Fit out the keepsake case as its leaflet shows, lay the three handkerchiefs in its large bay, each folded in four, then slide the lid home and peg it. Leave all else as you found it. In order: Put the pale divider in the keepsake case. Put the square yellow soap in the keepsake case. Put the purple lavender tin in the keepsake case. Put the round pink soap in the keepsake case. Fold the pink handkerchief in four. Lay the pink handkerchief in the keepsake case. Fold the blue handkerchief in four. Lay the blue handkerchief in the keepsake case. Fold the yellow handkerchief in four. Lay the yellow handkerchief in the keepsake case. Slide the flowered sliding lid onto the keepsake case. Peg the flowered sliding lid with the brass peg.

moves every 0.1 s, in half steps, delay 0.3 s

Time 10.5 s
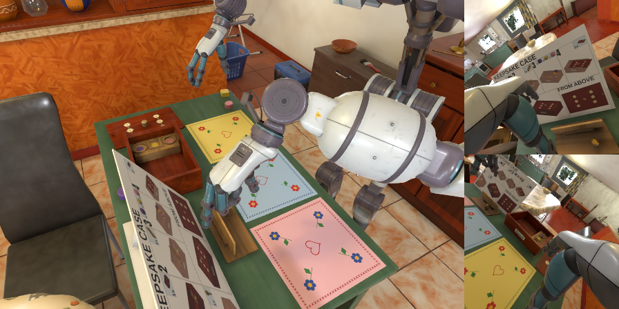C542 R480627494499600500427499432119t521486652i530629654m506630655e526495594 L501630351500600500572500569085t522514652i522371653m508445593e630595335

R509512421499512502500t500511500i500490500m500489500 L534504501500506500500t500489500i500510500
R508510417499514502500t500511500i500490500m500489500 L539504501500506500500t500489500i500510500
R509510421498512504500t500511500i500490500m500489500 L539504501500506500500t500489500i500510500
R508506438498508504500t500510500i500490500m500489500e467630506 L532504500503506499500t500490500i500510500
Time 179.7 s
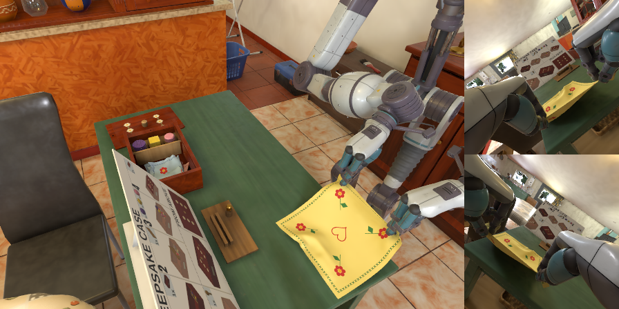C542 R581651391474595484420470448000t521550654i525567656m509556579e580641519 L599652349471595491590531530000t522454654i525435655m509444579e754602368

R555542526e533510524 L553544526
R542530520e525508515 L539532517501500496500
R520512510504500495500 L520514510502500494500
R498490499507500490500 L500492500503500488500
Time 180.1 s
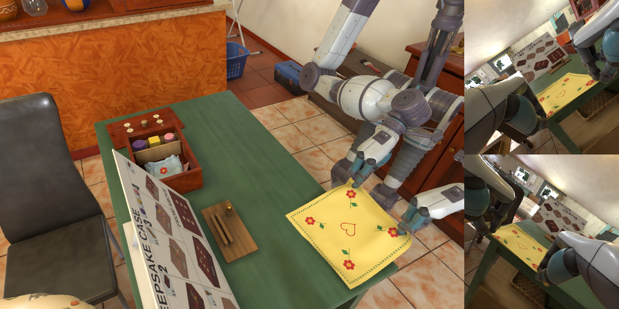C542 R595663398477596487419474447000t521550654i525567656m509556579e589644526 L613663356474596492591527531000t522454654i525435655m509444579e765598377

R479468488511500482500 L480470490506500481500e464494450
R459452478517500478500 L460454480510500474500e438514442
R442446471517500476500 L447446474511500470500e413540450
R433450466517500476500 L436450469511500470500e392568465
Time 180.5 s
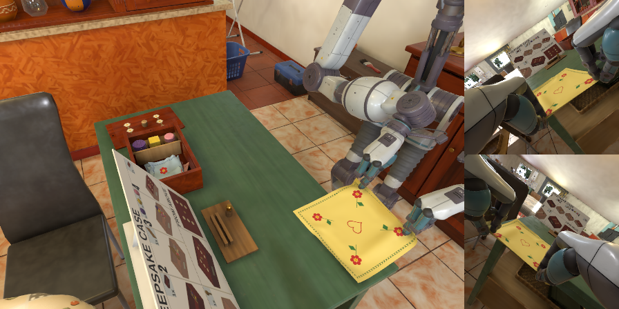C542 R599664400482598489418479446000t521550654i525567656m509556579e590645525 L617665358479598493592522531000t522454654i525435655m509444579e764597374

R427458464517500476500 L431458465508500471500e374586482
R420468460515500477500 L421468463508500473500e353598497
R411476456514500479500 L413474456508500473500e331598507
R407494454515502477500 L408490457510500474500e323578499
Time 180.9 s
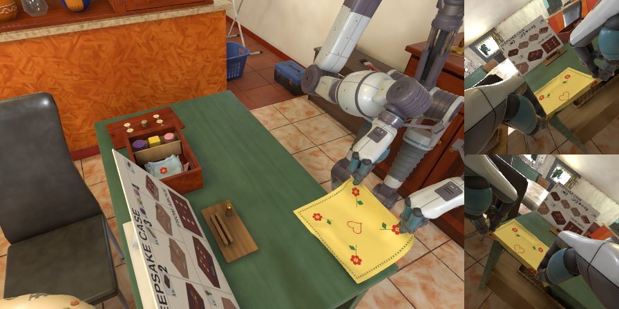C542 R590655395496600499417496445000t521550654i525567656m509556579e586643516 L609656354496600499595504532000t522454654i525435655m509444579e751604368

R404506451515502475500e428460440 L405502456508500471500e330540476
R407520454515500475500e395440453 L406520456508500471500e347500454
R406532456517500478500t502514496e380422463 L413532456508500471500e362482452
R419544464515500475500e394426469 L425544464508500473500e380482468
